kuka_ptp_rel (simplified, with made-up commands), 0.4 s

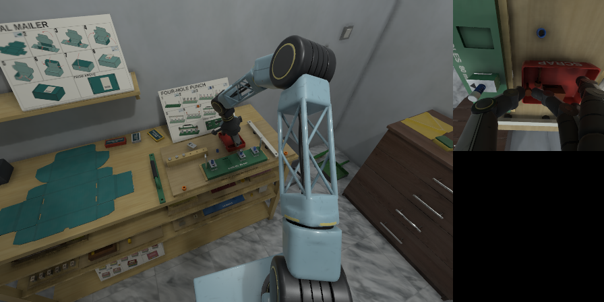R joints 19 48 28 92 -47 51 24, 800 -74 873, 5 -25 -97, 99 15 1, 9, tips 0 -18 175, 30 100 175, 0 14 177, -30 101 174. Torso joints 482. Camera 19 183 1635, 68 -18 -71, -25 -97 0

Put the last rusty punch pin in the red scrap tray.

PTP_REL {A1 -0.03, A2 0.06, A3 -0.04, A4 -0.01, A5 -0.03, A6 -0.04, A7 0.03}
GRIP(11.5)
SET_thumb({thumb_x 0.0, thumb_y -12.0, thumb_z 4.2})
SET_middle({middle_x 0.0, middle_y 17.0, middle_z 6.6})
SET_ring({ring_x 0.0, ring_y -6.0, ring_z 5.6})
